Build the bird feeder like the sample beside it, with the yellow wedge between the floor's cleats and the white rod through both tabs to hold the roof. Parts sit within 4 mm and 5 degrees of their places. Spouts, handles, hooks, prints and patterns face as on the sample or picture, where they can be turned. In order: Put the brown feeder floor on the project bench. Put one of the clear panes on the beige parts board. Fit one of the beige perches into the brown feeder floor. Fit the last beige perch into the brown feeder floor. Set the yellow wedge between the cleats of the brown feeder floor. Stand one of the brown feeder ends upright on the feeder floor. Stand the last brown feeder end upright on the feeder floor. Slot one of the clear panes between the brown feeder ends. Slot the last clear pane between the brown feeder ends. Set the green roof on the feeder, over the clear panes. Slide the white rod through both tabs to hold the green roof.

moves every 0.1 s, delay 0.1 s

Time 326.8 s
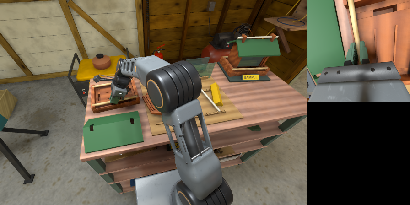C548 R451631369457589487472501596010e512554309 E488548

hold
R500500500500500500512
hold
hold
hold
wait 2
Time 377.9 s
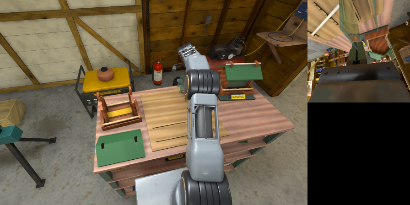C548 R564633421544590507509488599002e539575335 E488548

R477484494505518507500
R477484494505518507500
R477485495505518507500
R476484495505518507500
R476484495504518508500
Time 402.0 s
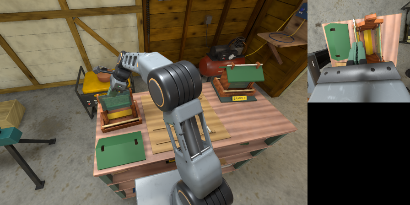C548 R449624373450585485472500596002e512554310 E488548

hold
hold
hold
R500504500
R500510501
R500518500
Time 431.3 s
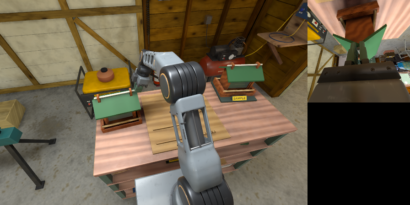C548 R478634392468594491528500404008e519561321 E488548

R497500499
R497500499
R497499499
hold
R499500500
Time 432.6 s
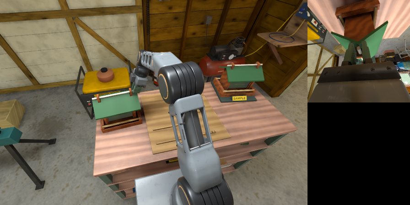C548 R476634392468594491528500404018e518561321 E488548

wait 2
R501495500
R502490501500500500540
R505481502500500500540
R511476503500500500540
R524476507500500500540
R535481511500500500536
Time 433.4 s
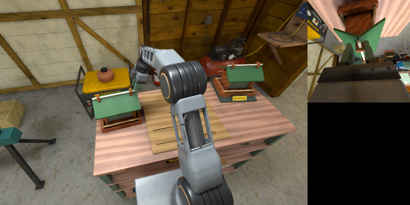C548 R479627392468594491528500404033e520559319 E488548

R537488512
R533493510
R523496506
R514497503
R506498501
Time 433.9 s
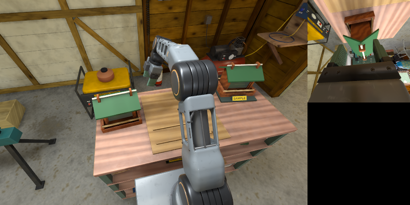C548 R495621397467594491528500404069e526559320 E488548

R502499501
hold
hold
hold
hold
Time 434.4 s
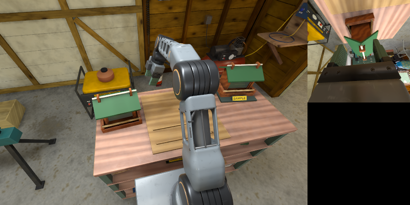C548 R497620398468594491528500404069e527559321 E488548

hold
hold
hold
hold
hold
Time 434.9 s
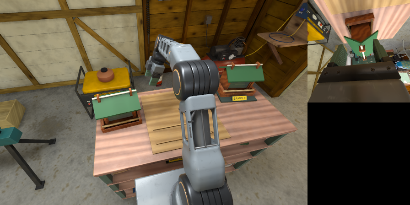C548 R497620398468594491528500404069e527559321 E488548

done
